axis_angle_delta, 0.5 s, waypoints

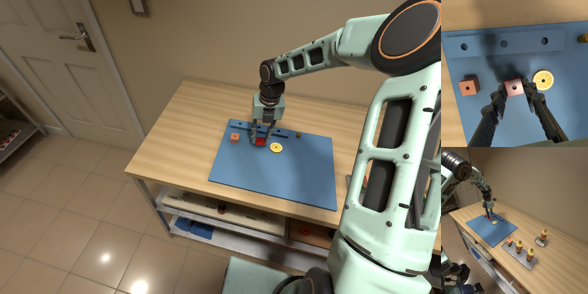R 541 160 59, 1 0 -100, 21 -98 0, 35. Base. Camera -7 157 660, 60 18 -78, 28 -96 0

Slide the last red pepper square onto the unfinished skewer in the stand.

position: -3.6 -18.0 6.3; rotation: 0.07 0.08 -0.99 4.9; gripper: 3.3
base: 0.0 0.0 0.0
